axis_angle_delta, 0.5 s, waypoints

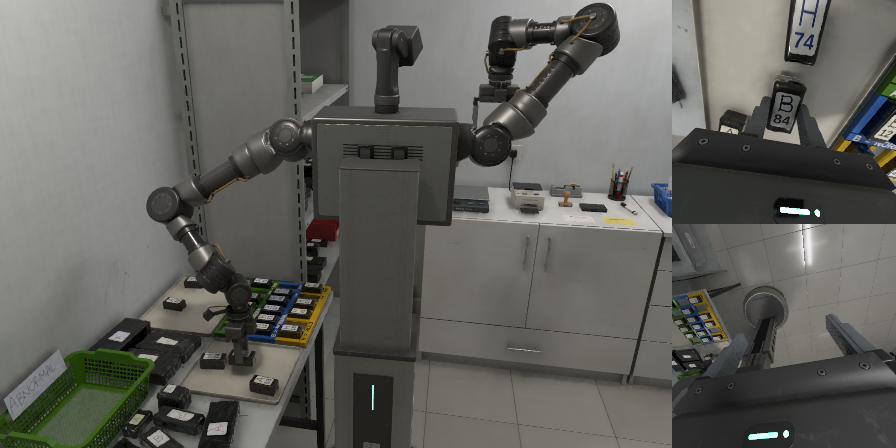R 339 -306 1389, 0 0 -100, 0 -100 0, 110. L -98 383 807, 0 0 -100, 100 0 0, 37. Base. Camera -1336 -99 1729, 91 15 -37, 16 -99 -1

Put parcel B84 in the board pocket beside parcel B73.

right position: 0.0 0.0 0.0
left position: 9.1 -0.3 4.0; rotation: -0.44 -0.77 -0.46 0.1; gripper: 3.4
base: 0.0 0.0 0.0
